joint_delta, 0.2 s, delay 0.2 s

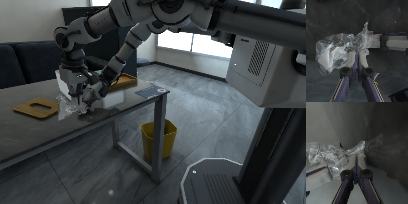R joints 102 -6 65 99 -52 -49, 741 -16 769, 38 81 -44, -19 -40 -90, 0. L joints 109 -20 40 10 -59 -20, 736 17 824, 13 -9 -99, -57 -82 0, 2. Torso joints 540. Camera 479 547 1096, -3 -89 -45, -100 2 4

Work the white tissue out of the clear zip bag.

R500500500500500500501 L486489452494467520498
